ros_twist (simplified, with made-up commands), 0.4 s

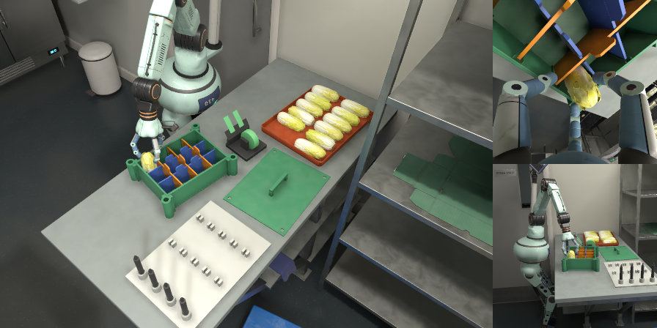R 241 -498 115, 13 -26 -96, 17 -94 28, 63, tips 0 -39 147, 34 20 147, -35 21 147. Base. Camera 1125 -1050 1152, -42 53 -74, 78 63 1

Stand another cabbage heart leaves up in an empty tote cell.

twist: {linear: {x: 0.017, y: 0.033, z: 0.155}, angular: {x: 0.03, y: -0.08, z: 0.02}}
gripper: {position: 0.066}
thumb: {thumb_x: 0.000, thumb_y: -0.004, thumb_z: 0.000}
index: {index_x: 0.006, index_y: 0.003, index_z: 0.000}
middle: {middle_x: -0.003, middle_y: 0.001, middle_z: 0.000}
cmd_vel: {linear: {x: 0.000, y: 0.000}, angular: {z: 0.000}}
